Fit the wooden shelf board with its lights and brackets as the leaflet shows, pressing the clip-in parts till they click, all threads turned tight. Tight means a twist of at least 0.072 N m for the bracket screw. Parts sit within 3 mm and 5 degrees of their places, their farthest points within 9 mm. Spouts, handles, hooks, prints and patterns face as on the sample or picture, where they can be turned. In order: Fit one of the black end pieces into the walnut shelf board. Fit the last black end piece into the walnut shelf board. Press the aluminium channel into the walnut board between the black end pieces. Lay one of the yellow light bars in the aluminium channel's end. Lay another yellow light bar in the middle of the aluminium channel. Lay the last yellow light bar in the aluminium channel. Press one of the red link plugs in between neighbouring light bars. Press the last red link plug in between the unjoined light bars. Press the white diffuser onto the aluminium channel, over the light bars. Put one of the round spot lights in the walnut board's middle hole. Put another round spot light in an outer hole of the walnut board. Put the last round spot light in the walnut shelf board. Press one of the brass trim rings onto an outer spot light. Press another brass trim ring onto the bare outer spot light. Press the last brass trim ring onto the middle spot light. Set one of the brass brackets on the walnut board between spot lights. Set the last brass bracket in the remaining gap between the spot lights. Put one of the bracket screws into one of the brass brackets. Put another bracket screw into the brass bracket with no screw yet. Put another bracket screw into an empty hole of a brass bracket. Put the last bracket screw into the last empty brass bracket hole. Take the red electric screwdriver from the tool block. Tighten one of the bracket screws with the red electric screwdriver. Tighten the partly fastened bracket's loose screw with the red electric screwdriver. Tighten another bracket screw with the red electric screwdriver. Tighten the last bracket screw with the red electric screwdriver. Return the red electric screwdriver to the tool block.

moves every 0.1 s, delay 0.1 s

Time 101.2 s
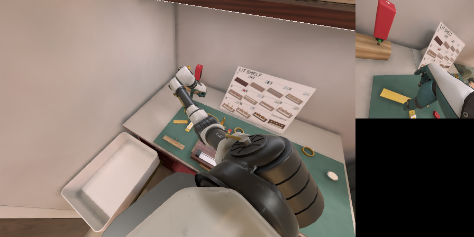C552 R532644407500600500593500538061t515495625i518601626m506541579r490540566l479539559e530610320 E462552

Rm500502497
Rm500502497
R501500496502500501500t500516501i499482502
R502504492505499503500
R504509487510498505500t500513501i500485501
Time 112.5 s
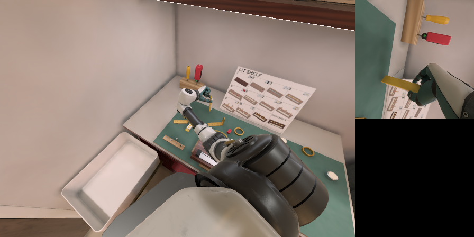C552 R553645403586550497504500600011t516528624i515564625m506544567r490541560l479541555e540620307 E462552

R499502499
R499504498
R499504498
R498503499
R496502499
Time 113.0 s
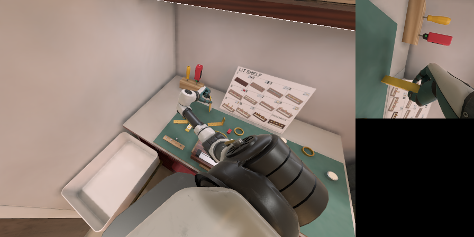C552 R552647403587550497504500600011t516528624i515564625m506544567r490541560l479541555e539620306 E462552

R493500499500500502500
R491500499500500503500
R489500499501500503500
R487501499501500503500
R486502499500500504500
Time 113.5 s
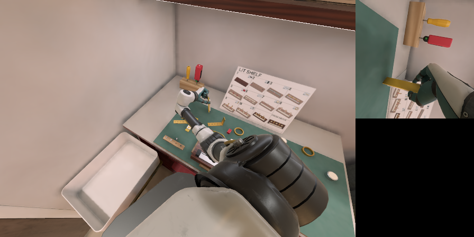C552 R549648403585553497504500600011t515528624i515564625m506544567r490541560l479541555e536620307 E462552

R486503500500500504500
R486504500500500504500
R487504499500500504500
R487505499500500505500
R488506499500500504500
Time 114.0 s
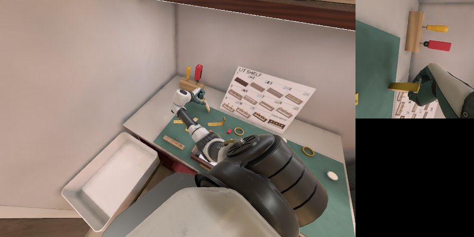C552 R542650403581558497504500600011t515528624i515564625m506544567r490541560l479541555e532620307 E462552

R488507499500500504500
R489507499501500504500
R490507500501500504500
R490508500500500504500
R490509499500500504500
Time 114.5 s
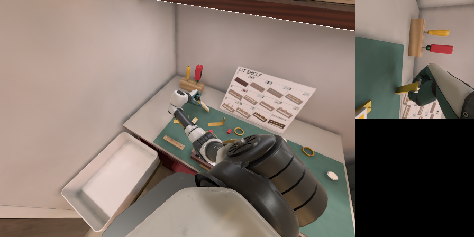C552 R536655403577564497504500600011t515528624i515564625m506544567r490541560l479541555e529620307 E462552

R491509499500500504500
R492510499501500504500
R493510499501500505500
R493511498500500505500
R494511499500500504500
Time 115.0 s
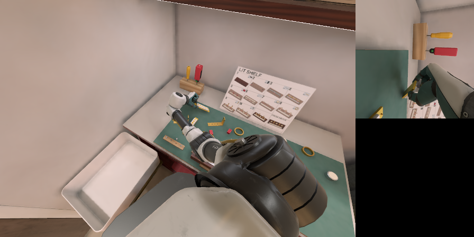C552 R532660404573568497504500600011t515528624i515564625m506544567r490541560l479541555e527620307 E462552

R495511499500500504500
R496511499500500504500
R496511499501500504500
R497512499501500504500
R498511499500500504500
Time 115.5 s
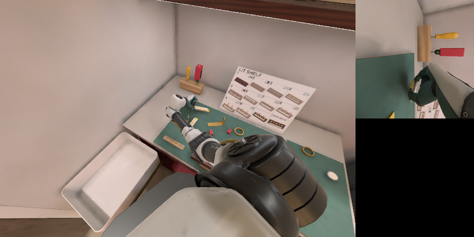C552 R530667404568573497504500600011t515528624i515564625m506544567r490541560l479541555e525620307 E462552

R499508499500500503500
R499503499500500502500
hold
hold
R500498499
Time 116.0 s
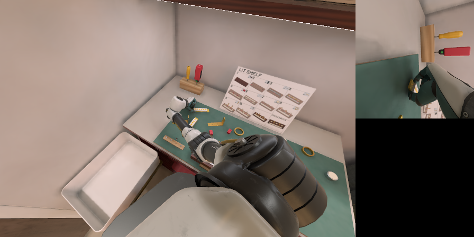C552 R529671404565576497504500600011t515528624i515564625m506544567r490541560l479541555e525620307 E462552

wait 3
Rt500502500i500497500
Rt499500500i500499500
Rt500498500i500502500
Rt500496500i500504500
Rt500495500i500507500m500500502r500500501l500500501
Rt500497500i500505500r500500502l500500502
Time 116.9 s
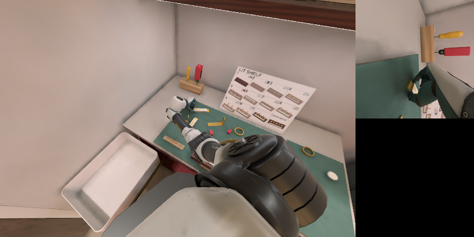C552 R529671404565576497504500600016t515524624i515567626m506544568r490541560l479541555e525620307 E462552

Rm500500502
Rm500500502r500500502l500500502
Rm500500502r500500502
Rm500500502
R500493498501500501500m500500502r500500502l500499501
R501485498m500500502
R504477498501500505500m500500502r500499501
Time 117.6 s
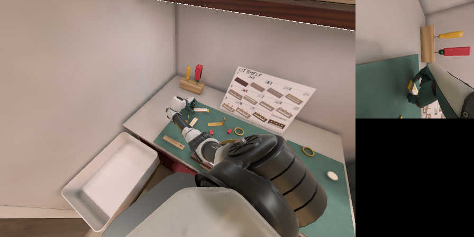C552 R529670404565576497504500600020t515522624i515571626m506543572r490541564l478540558e526620307 E462552

R509473498500500512500m500500502r500499501l501500501
R512474498500500518500
R514477498501500520500l501500501
R514481498501500520500
R514482498501500520500
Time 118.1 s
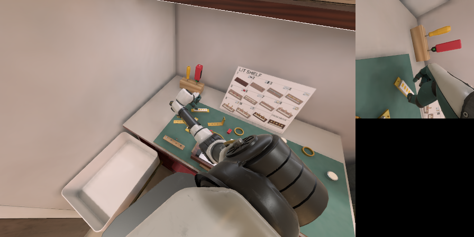C552 R533660403548588498504500600020t515522624i515571626m507543574r490540566l479540559e539621306 E462552

R514482498501500520500
R514482498501500521500
R513483498501500520500
R511485498500500517500
R508488498500500514500
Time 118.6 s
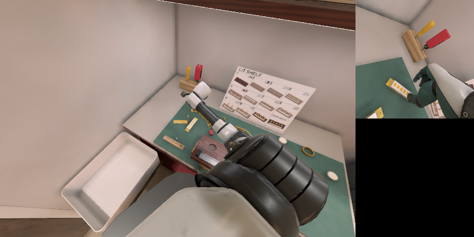C552 R538653403514599500504499600020t515522624i515571626m507543574r490540566l479540560e568611306 E462552

R506490499500500511500
R504493499500500508500
hold
hold
hold
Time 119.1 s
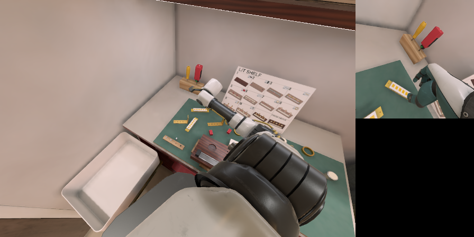C552 R540650403500600500504500600020t515522624i515571626m507543574r490540566l479540560e578604306 E462552

hold
hold
hold
R499499500
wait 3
Rt500499500i500502500
Rt500492501i501510501m499501511
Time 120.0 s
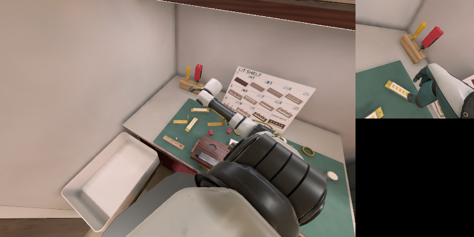C552 R540650403500600500504500600020t515522624i515571626m507543574r490540566l479540560e577604306 E462552

Rt500480502i502521501m498513534
Rt500471500i505525500m497541547
Rt501474497i507522497m499554537
Ri506513497m502548515
Rm503527502
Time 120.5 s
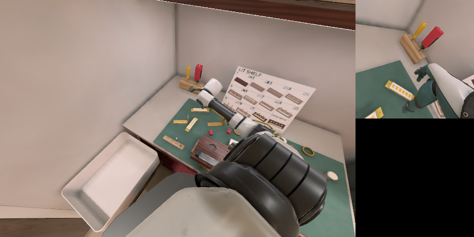C552 R540650403500600500504500600093t515490624i522601626m505595626r490540566l479540560e577604306 E462552

hold
hold
R499511500t500504501i501501500m500498500
R499523500t499517502i501491500m500488500
R499528500
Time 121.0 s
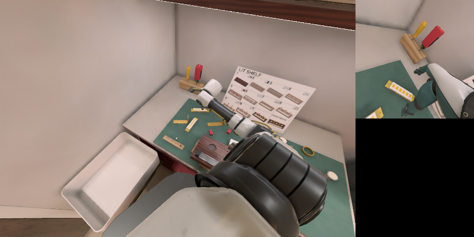C552 R540653403500600500504500600096t516490624i524601626m507604626r490540566l479540560e576605306 E462552

R500521500t500513500i500491499m500489500
R500511499t500509499i500492499m500489499
Rt500510500i500490500m500488500
Rt500513500i500488500m500488500
R499499499t500511500i500488500m500488500
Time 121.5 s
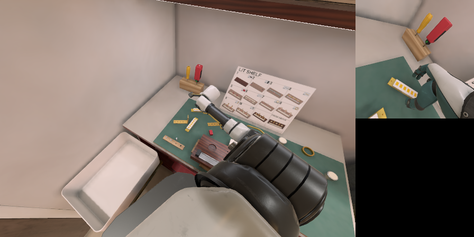C552 R540660403500600500504500600057t515512624i524584626m506584625r490540566l479540560e572610304 E462552

Rt500499500i500500499m500499500
Rt500504499i500498499m500497499r500500498l500500499
R499501499t500503500i500496500m500495500r499500500l500499500
R499508499t500504500i500495500m500495500r500500501
R499515498501499500500t500502500i500496500m500496500r500500501
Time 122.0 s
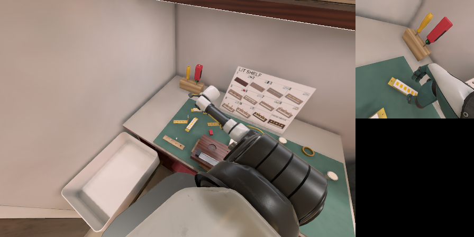C552 R540661403500600500504500600039t515520624i524574625m506574625r490540565l479539559e571610304 E462552

R499518499t500503500i500499500m500499500
R499516499t500501500i500499500m500498500
R499511499t500504500i500496500m500495500
R499506499t500504500
Rt500504500i500496500m500495500
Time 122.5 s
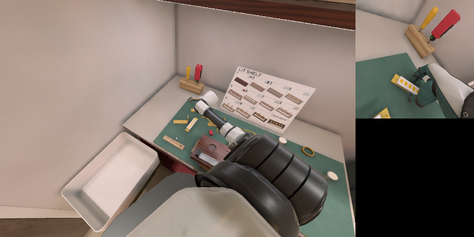C552 R540669403500600501503499600031t515524624i524570625m506569625r490540566l479539560e568614302 E462552

Rt500504500i500496500m500495500
Rt500504500i500496500m500495500
Rt500504500i500496500m500495500
R500499499t500499500i500496500m500501500
Ri500496501m500501500
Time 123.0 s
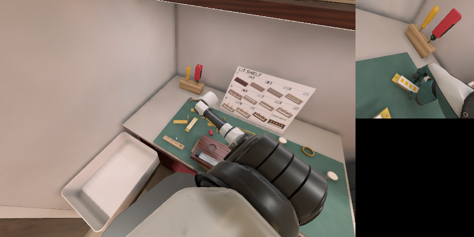C552 R540669403500600501503499600022t515527625i524564625m506564626r490540566l479539560e567614302 E462552

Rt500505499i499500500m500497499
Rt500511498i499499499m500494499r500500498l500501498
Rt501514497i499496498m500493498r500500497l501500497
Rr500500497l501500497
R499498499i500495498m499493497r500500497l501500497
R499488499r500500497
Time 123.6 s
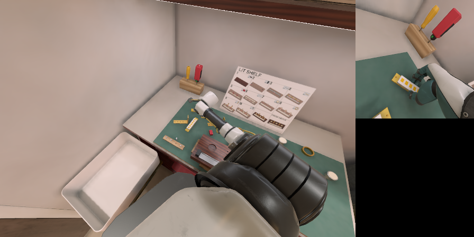C552 R540669403500600501503499600020t515529625i524564625m507563626r490540563l479539557e567614302 E462552

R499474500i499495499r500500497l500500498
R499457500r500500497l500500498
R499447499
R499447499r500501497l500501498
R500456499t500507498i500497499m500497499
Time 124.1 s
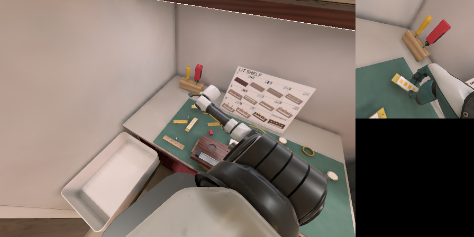C552 R540656403500600501503499600010t516535623i523561625m506559624r491540559l479539554e574608304 E462552

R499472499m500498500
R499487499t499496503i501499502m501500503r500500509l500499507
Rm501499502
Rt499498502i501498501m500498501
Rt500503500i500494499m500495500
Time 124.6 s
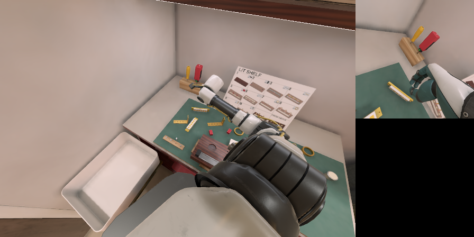C552 R540644403500600501503499600005t515538624i524559626m507556625r491540564l479539558e580601307 E462552

R499498499t500505500i500493499m500495500
Rt500504500
Rt500501500i500499500m499500500
R500503499500501500500t500497500i500503501m500503500
R500510500500502500500t500490500i500511501m500511500
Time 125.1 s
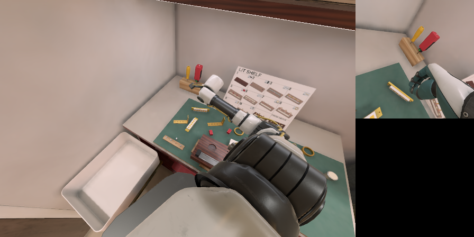C552 R540644403500600501503499600000t515541625i524552625m506551625r491541566l479539559e580601307 E462552

R500519500500503500500t500483500i500517500m500518500
R500525500500504500500t500484500i500516500m500517500
R500529500500505500500m500510500
R499530501500505500500i500504500
R499529500500504499500
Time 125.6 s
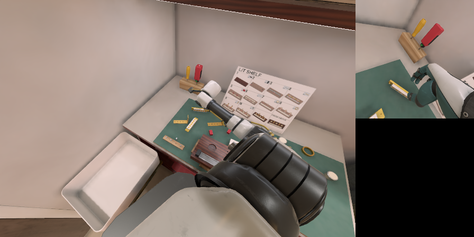C552 R540655403499600500509500600034t515523624i524571626m506571625r491541566l479539559e572610304 E462552

R499526500500503499500
R500521499
R500517499
R500511501
R500505503
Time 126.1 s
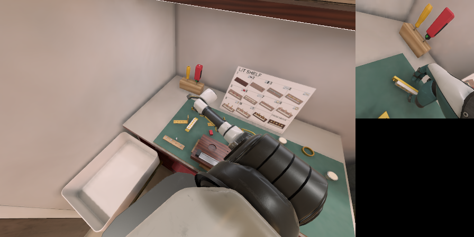C552 R540666403500600500513500599035t515522624i524572626m506572625r491541566l479539559e566614303 E462552

R500500504
R500498503
R500496503
R500495504
R500494504
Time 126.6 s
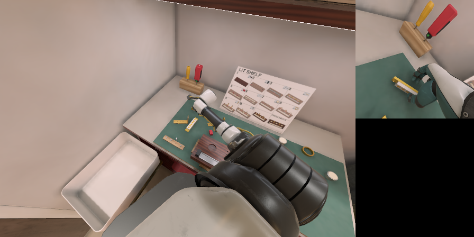C552 R540668405500600500513500599035t515522624i524572626m506572625r491541566l479539559e564615304 E462552

R500495504
R500495504
R500496504
R500496504
R500496503
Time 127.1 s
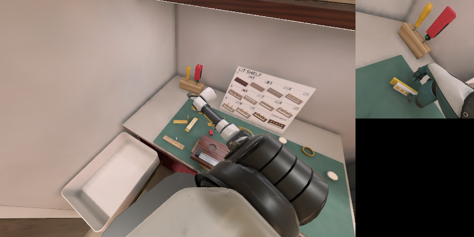C552 R541666408500600500513500599035t515522624i524572626m506572625r491541566l479539559e562614306 E462552

R500497503
R500497503
R500498503
hold
R500498500
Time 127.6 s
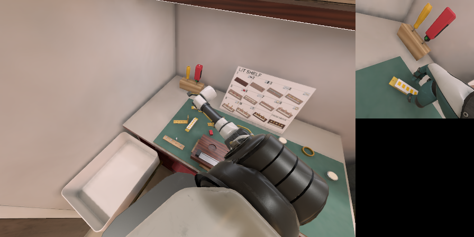C552 R541666410500600500513500599035t515522624i524572626m506572625r491541566l479539559e561613308 E462552

hold
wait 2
R499504495504500500500
R498509491507500499500t500506500i500494500m500495500
R498511491506500499500
R499506496t500506500i500494500m500495500
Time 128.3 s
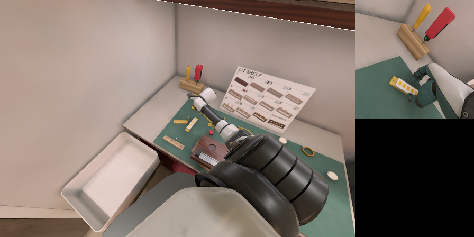C552 R541668409501600504513496599033t515523625i524570626m506571625r491541566l479539559e562615305 E462552

R500503499t500505500i500494500m500495500
Rt500505500i500494500m500495500
Rt500499500i500498500m500495500
Rt500504499i499497499m500499499
Rt501509497i499495498m500498498r499500498l500500499
Rt501513497i499493498m500496498r499500497l501500497
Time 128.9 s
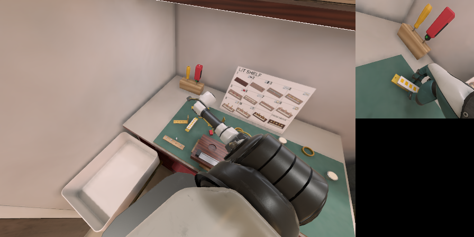C552 R541670408501600507513493599021t515527625i524563626m506564626r491541566l479539559e562616304 E462552

Rt501513497
Rt501512497m499495498r500500497l501501497
Rr500500497
Rl500500498
Rm500495498r500500497l500500498
hold
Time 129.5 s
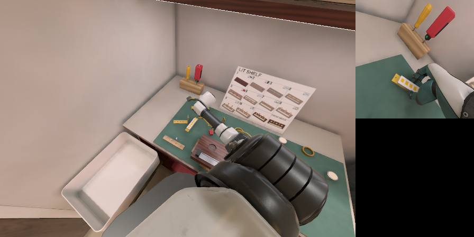C552 R541670408501600507513493599020t515529624i524563626m506564625r490540561l479540554e562616304 E462552

R499497499r500501497l500501498
R499494499
R499489499
R499482499r500501498l500501498
R500474499
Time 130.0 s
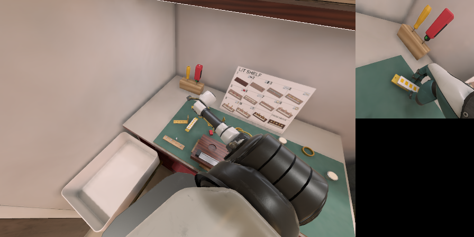C552 R541667408501600507513493599020t515529624i524563626m506564625r490541557l478541552e564615303 E462552

R500464500
R500454500r500501499
R499452499
R499457499
R499470499
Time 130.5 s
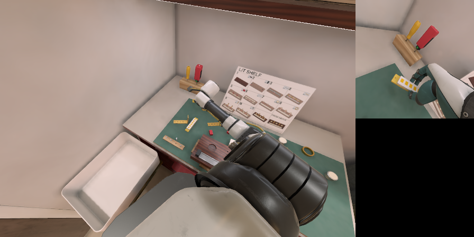C552 R541650408501600507513493599020t515529624i524563626m506564625r490543556l478542551e571609306 E462552

R499484499
R499494499
hold
hold
B498501497
B494505487
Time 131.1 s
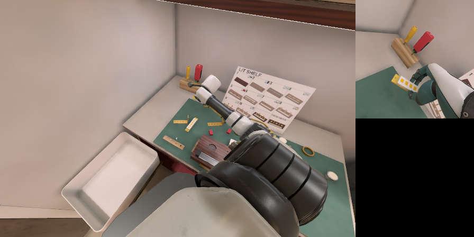C552 R541644408501600507513493599020t515529624i524563626m506564625r490543556l478542551e574605308 E462552

B487512472
B480518458
B475524446
B471528436
B467531428
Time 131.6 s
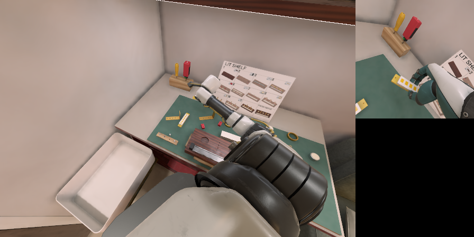C552 R541644407501600507513493599020t515529624i524563626m506564625r490543556l478542551e575605306 E462552

B465533424
B466533424
B468532426
B470529433
B473525442
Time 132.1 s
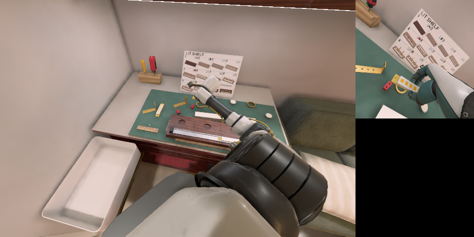C552 R540644408501600507513493599020t515529624i524563626m506564625r490543556l478542551e575605305 E462552

Ri498492498m500496499 B478520453
B485514466
B492508481
hold
hold
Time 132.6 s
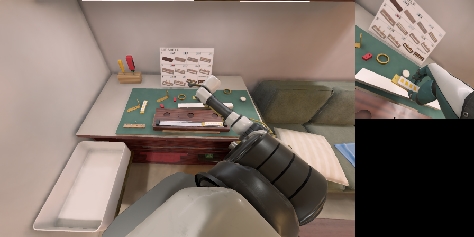C552 R541644409501600507513493599020t515529624i523563626m506564625r490543556l478542551e573606310 E462552

hold
hold
hold
R495498487499499500500
R489502476
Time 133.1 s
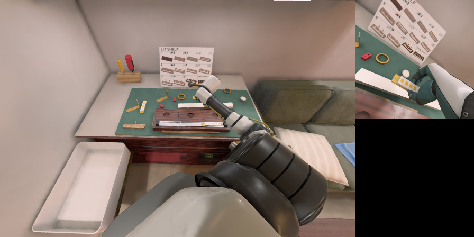C552 R541644408501600507513493599020t515529624i523563626m506564625r490543556l478542551e574605307 E462552

R483505463497498500500
R479507455496497500500
R477507450496496500500
R477507449496496500500
R476507448496496500500
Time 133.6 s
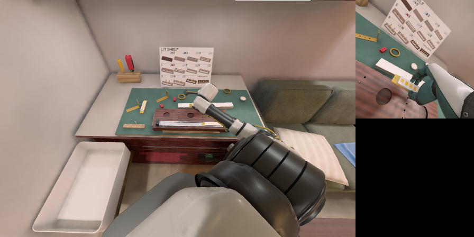C552 R532648389501600502508498600020t515529624i523563626m506564625r490543556l478542551e580608298 E462552

R476508450495497500500
R478511455495497500500
R482513462496497500500
R488515476
R493514488
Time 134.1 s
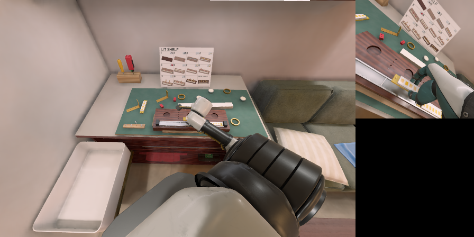C552 R523652369501600496503504600020t515529624i523563626m506564625r490543556l478542551e576616287 E462552

R497509497
R499503499
hold
hold
hold
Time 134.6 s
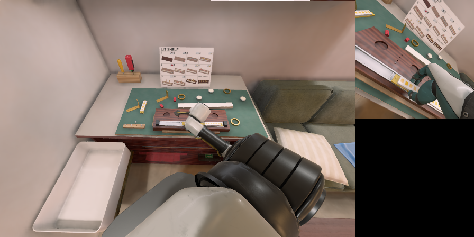C552 R522656366501600495503505600020t515529624i523563626m506564625r490543556l478542551e573620282 E462552

hold
hold
R498499500
hold
R498499500
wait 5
R499500501
R499502502500501501500
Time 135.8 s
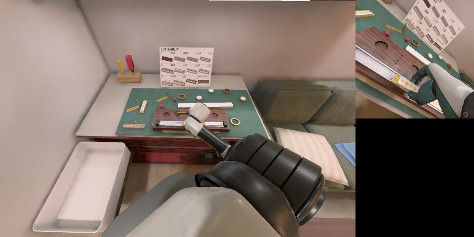C552 R522656366501600495503505600020t515529624i523563626m506564625r490543556l478542551e572620282 E462552

R499503503
R499504502500501501500
R499504501
R499503501
R498500502502500499500
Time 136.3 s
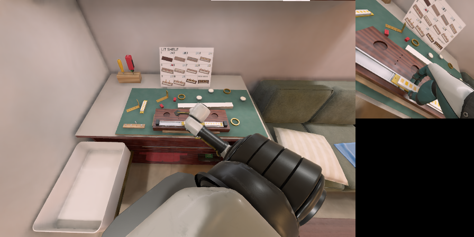C552 R522659367500600495504505600020t515529624i523563626m506564625r490543556l478542551e572621282 E462552

R497499501505500498500
R497500499508500497500
R496500497509500498500
R496500497507500499500
R497500498504500500500
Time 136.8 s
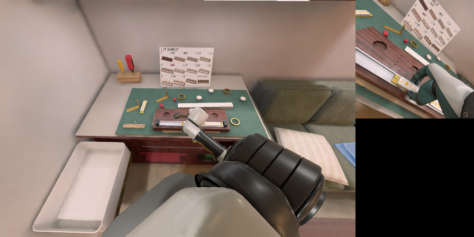C552 R521659367502600504504496600020t515529624i523563626m506564625r490543556l478542551e568624278 E462552

R499500499502500501500
R499500499500500502500
hold
hold
hold
